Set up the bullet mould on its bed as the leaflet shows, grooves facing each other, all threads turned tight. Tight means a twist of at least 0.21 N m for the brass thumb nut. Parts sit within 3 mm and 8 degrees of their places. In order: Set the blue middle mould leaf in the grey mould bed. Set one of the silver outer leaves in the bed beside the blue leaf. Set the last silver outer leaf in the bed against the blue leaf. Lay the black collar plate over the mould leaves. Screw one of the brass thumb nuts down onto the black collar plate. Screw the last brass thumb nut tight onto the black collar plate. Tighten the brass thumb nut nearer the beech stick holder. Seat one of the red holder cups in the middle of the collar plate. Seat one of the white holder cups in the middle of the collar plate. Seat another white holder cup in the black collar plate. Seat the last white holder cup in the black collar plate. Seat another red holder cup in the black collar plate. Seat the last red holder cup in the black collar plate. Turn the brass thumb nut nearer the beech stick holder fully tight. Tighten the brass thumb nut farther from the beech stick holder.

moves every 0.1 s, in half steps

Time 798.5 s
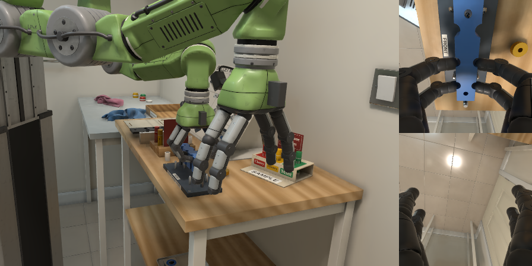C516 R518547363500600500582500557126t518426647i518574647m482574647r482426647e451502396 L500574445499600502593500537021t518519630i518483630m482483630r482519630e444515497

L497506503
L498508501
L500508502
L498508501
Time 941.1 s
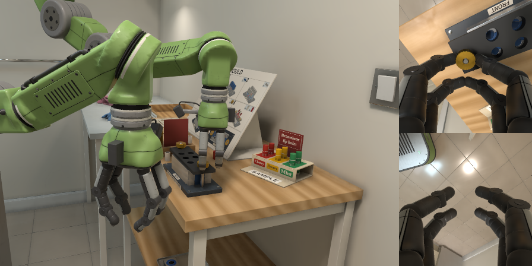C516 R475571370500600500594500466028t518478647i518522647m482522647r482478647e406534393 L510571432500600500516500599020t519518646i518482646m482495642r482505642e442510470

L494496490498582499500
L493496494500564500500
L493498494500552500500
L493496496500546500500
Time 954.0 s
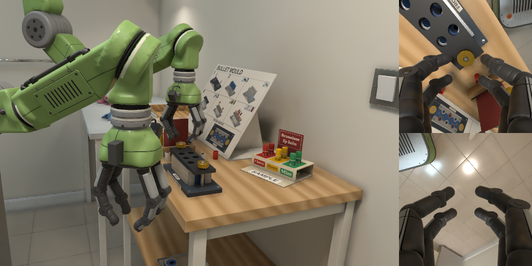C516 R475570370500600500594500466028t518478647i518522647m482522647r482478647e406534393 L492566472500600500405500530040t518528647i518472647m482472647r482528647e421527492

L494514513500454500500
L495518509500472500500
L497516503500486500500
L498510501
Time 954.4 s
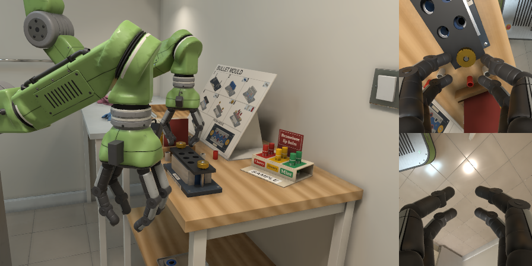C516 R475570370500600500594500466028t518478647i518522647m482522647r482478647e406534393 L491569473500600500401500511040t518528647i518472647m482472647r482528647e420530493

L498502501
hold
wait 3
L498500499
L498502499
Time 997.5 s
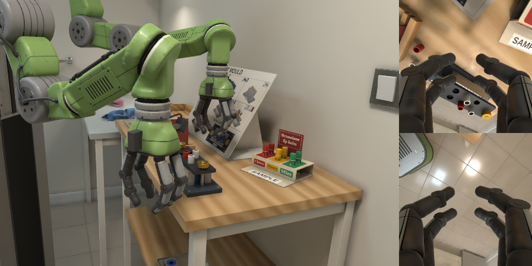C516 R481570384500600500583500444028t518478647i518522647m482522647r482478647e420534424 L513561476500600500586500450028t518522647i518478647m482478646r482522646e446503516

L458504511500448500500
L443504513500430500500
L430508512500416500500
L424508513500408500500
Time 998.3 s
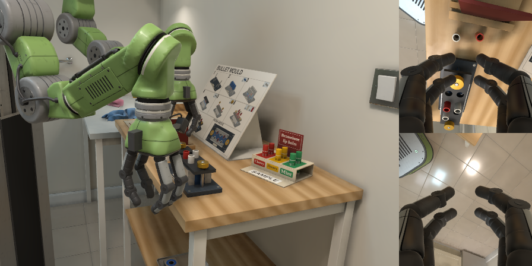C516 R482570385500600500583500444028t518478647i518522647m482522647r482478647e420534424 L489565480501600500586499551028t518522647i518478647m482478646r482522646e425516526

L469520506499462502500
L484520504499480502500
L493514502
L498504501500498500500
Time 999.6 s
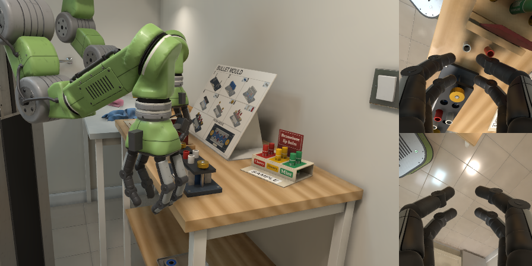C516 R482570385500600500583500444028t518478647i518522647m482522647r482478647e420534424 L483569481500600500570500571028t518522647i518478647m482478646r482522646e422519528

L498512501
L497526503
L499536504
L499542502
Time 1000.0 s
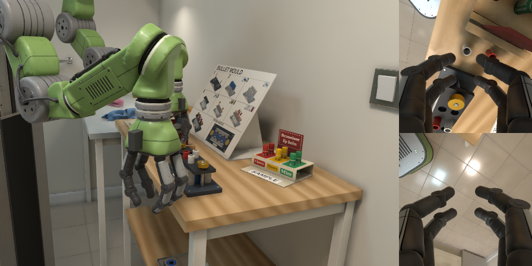C516 R482570385500600500583500444028t518478647i518522647m482522647r482478647e420534424 L483574481500600500571500571028t518522647i518478647m482478646r482522646e422521528

L499538502
L499530502t500496500i500503500m500502500r500498500
L499522504t500494500i500509500m500508500r500492500
L497516503500500500500t500494500i500511500m500511500r500490500
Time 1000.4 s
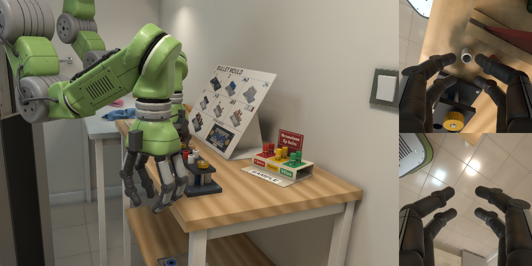C516 R482570385500600500583500444028t518478647i518522647m482522647r482478647e420534424 L483582481500600500570500571022t518519647i518481647m482480646r482520646e422523528

L498508501t500494500i500506500m500505500r500495500
Lt500494500i500505500m500505500r500495500
Lt500496498i500505498m500504498r500496498
Lt500492496i500513494m500511495r500489495
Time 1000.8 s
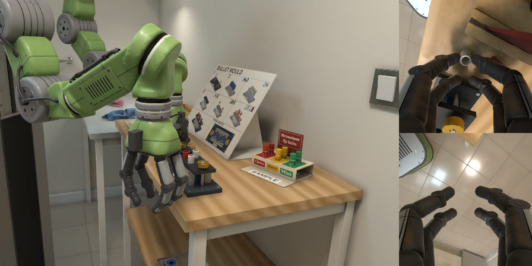C516 R482570385500600500583500444028t518478647i518522647m482522647r482478647e420534424 L483583481500600500571500571012t518514647i518486647m482488646r482512646e422524528

L499498502t500489494i500519491m500515493r500485493
L499484502t500488495i500519491m500513494r500487494
L498464501500502500500t500488494i500519491m500510495r500490495
L499444498500516500500m500510495r500490495
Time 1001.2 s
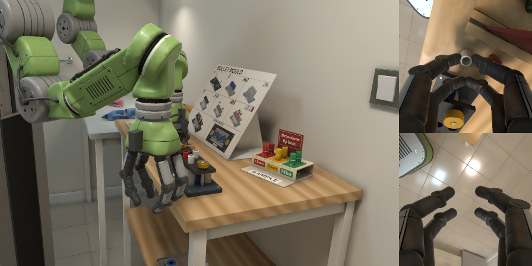C516 R482570385500600500583500444028t518478647i518522647m482522647r482478647e420534424 L483580481500600500571500571010t518514646i518488646m482494643r482506643e422523528

L500432492502532501500e511466490
Re500496500 L502434486502552501500t500488495e517458484
Re500500500 L501446480503568503500e518458480
L502460478504580501500
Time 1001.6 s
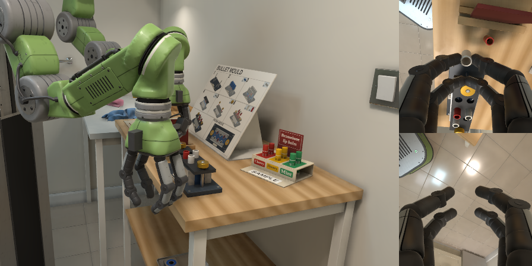C516 R482570385500600500583500444028t518478647i518522647m482522647r482478647e420533424 L484567479500600501588500547010t518514646i518488646m482494643r482506643e424515525

L502470476504588501500
L502482476504588501500
L500488475504588499500
L500490475505590497500
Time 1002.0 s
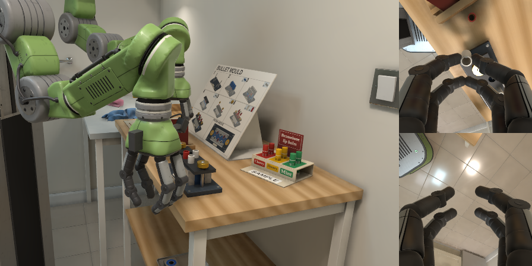C516 R482570384500600500583500444028t518478647i518522647m482522647r482478647e420534424 L485562473501600504599500485010t518514646i518488646m482494643r482506643e427509521

L500494475503590497500
L500498475502588499500
L502500476503588497500
L502504476501590496500
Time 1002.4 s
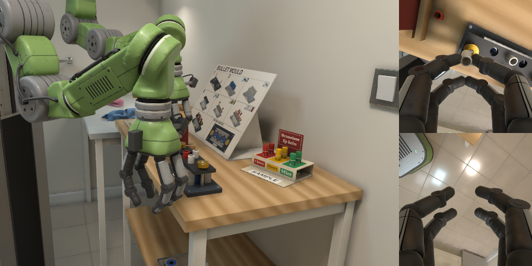C516 R482570385500600500583500444028t518478647i518522647m482522647r482478647e420534424 L485561467505600505568500427010t518514646i518488646m482494643r482506643e427506518

L502506478501588496500
L501508480501584496500e497492497
L501510480499578496500e498494499
L500512484499564496500e498500499
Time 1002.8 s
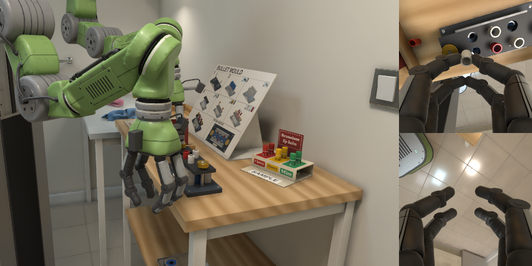C516 R482570385500600500583500444028t518478647i518522647m482522647r482478647e420533424 L486563461511599501503500400010t518514646i518488646m482494643r482506643e427505517

L499514487499550498500e500504500
L500516494499532498500e500506500
L499518498498516499500e499508502
L498512501498506499500e500506500
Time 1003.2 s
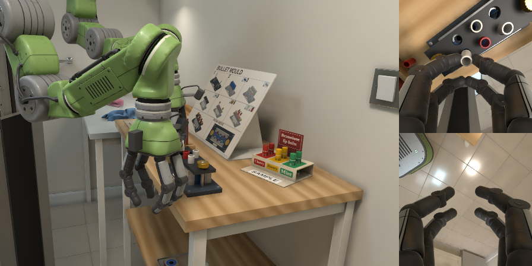C516 R482570385500600500583500444028t518478647i518522647m482522647r482478647e420533424 L486567459512599497476500403010t518514646i518488646m482494643r482506643e427506518

hold
hold
L499500504500500500500
L499502504
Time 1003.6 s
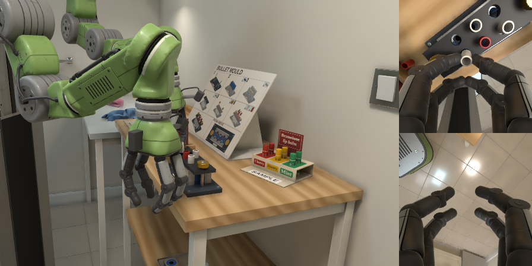C516 R482570385500600500583500444028t518478647i518522647m482522647r482478647e420533424 L486567459512599497476500403010t518514646i518488646m482494643r482506643e427507518

L499504504
L499504502
L498502501
L495500503
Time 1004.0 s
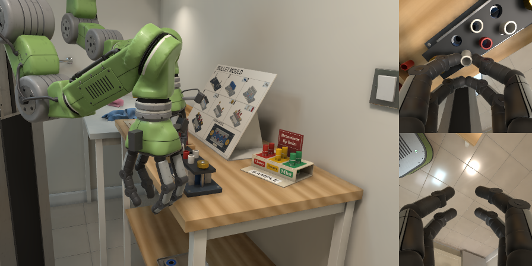C516 R482570385500600500583500444028t518478647i518522647m482522647r482478647e420533424 L487568459512599497476500403010t518514646i518488646m482494643r482506643e427507518

hold
L497500503
L499500502501500504500
L501500502504500509500
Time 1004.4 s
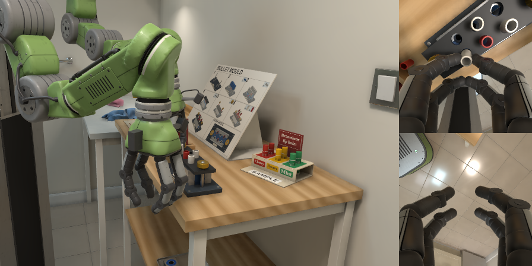C516 R482570385500600500583500444028t518478647i518522647m482522647r482478647e420533424 L486569459510599497476500403010t518514646i518488646m482494643r482506643e427507518

L504500501503500511500
L504500501503500513500
hold
hold
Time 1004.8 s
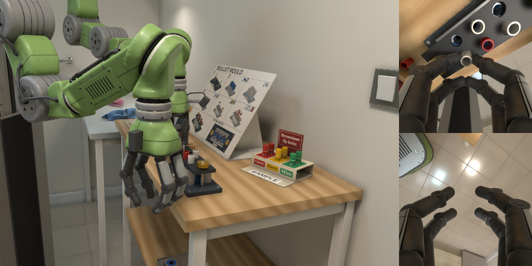C516 R482570384500600500583500444028t518478647i518522647m482522647r482478647e420533424 L487569459503600499476500403010t518514646i518488646m482494643r482506643e431505515

hold
hold
L499500502
L499502502t500490496i500514494m500508496r500492496
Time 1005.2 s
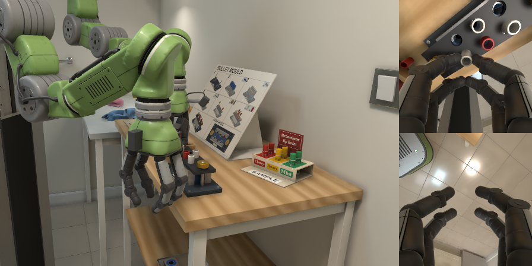C516 R482570385500600500583500444028t518478647i518522647m482522647r482478647e420533424 L487569459503600499476500403010t518514646i518488646m482494643r482506643e431505515

L499504502t500497499i500505498m500503499r500497499
Lt500501500i500499500m500499500r500501500
L498500501t500501500i500499500m500499500r500501500
Lt500502500i500498500m500498500r500502500
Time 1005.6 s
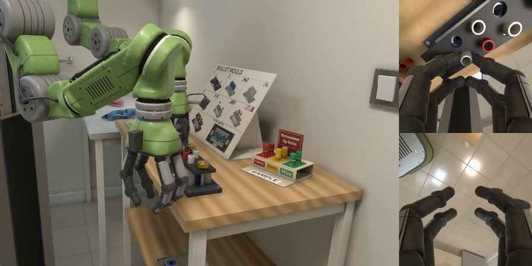C516 R482570384500600500583500444028t518478647i518522647m482522647r482478647e420533424 L487570459503600499476500403013t518515646i518486646m482493643r482507643e431505515

Lt500502500i500498500m500498500r500502500
L498496501t500503500i500497500m500497500r500503500
L499484502i500496500m500494501r500506501
L500470506m500493502r500508502
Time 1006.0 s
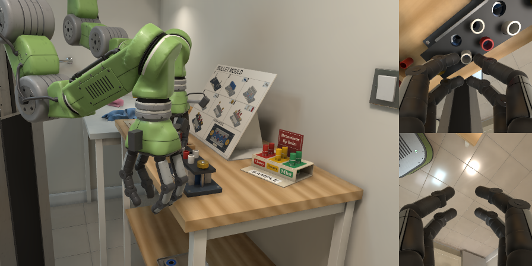C516 R482570385500600500583500444028t518478647i518522647m482522647r482478647e420533424 L487568459503600499476500403019t518518646i518483646m482490644r482510644e431505515

L504460524500494500500m500492502r500508502
L510456546500486500500t500502500i500497500m500492502r500508502
L518458577500476500500t500503500i500497500m500493501r500506501e493500533
L526462602502468501500i500497500m500495501e493512540
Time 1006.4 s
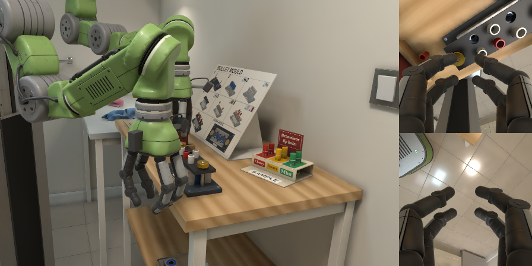C516 R482571384500600500583500444028t518478647i518522647m482522647r482478647e420533424 L490560468503600499486500401024t518520646i518480646m482481646r482519646e430503520

L529468616501466502500r500503501e495518540
L532474620501464502500e496512538
L534478621502462501500e499508535
L534480621502462501500e502504532
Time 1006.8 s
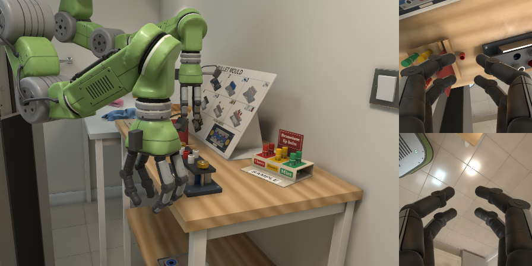C516 R482570385500600500583500444028t518478647i518522647m482522647r482478647e421534424 L496554490502600499509499400028t518522646i518478646m482478646r482522647e428506528

R498498501 L531484622502462501500e506500531
L531486624502462501500
L526488625502462501500
L522488624502462501500
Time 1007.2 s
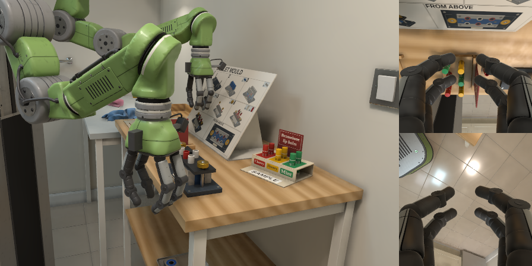C516 R482570385500600500583500444028t518478647i518522647m482522647r482478647e420534424 L503551516502600500536499407028t518522646i518478646m482478646r482522647e429505535

L514490626502462501500e511502528
L502490629502462501500e509504529
L491490626502462501500e502500530
L483488626502462501500e500494529
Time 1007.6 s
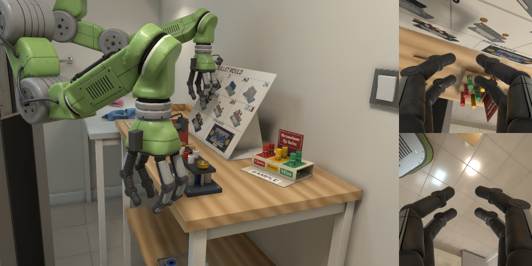C516 R482570385500600500583500444028t518478647i518522647m482522647r482478647e421534424 L505548546501600500564499423028t518522646i518478646m482478646r482522647e430505541

L474488626500462500500e498492531
L469488624500462500500e498492531
L461492620502462501500e497494528
L456498619502462501500e497498528
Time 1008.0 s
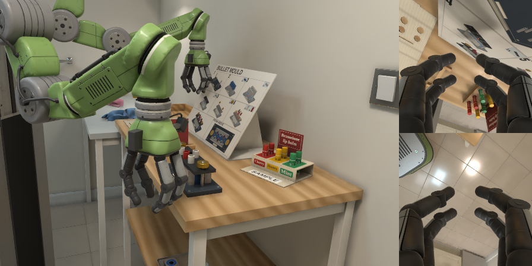C516 R482570385500600500583500444028t518478647i518522647m482522647r482478647e420534424 L499546572501600500583499444028t518522646i518478646m482478646r482522647e429504548

L451508613501464502500e494504529
L450518607501466502500e497510528
L459526597502470501500e500510529
L473532586502472501500
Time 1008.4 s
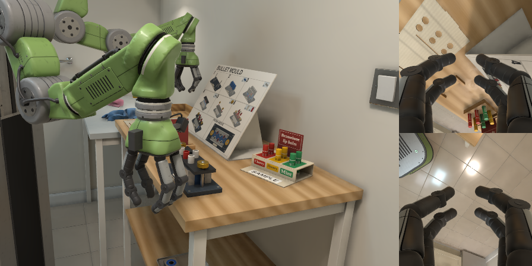C516 R482570385500600500583500444028t518478647i518522647m482522647r482478647e421534424 L490549595501600499594499467028t518522646i518478646m482478646r482522647e428505554

L494534575502476501500
L513538568502478501500
L535542561502478501500
L554546554502476501500
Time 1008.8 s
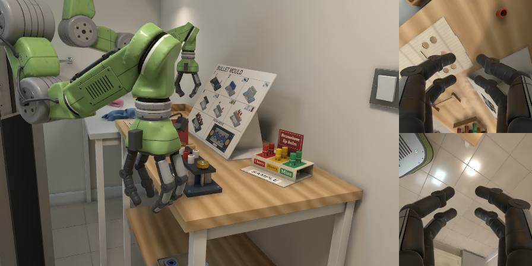C516 R482570385500600500583500444028t518478647i518522647m482522647r482478647e421534424 L492558611499600499599500484028t518522646i518478646m482478646r482522647e434508562

L573550545502474499500
L583556537501474498500
L575554529501476496500
L559546520503480497500
